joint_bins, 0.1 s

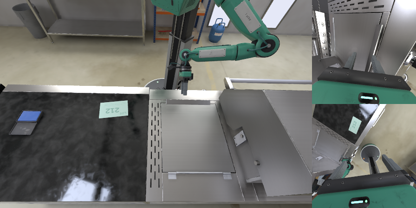R joints 129 2 -99 70 -51 97 -113, 543 91 1520, 0 0 -100, 0 -100 0, 110. L joints -8 63 -41 130 -6 -88 17, 369 417 976, 48 49 -73, -51 -52 -68, 48. Torso joints 866. Camera 886 671 1623, -43 -39 -82, -71 71 3

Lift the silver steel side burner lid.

128 128 128 128 128 128 128 255 127 126 126 123 123 132 129 112 128
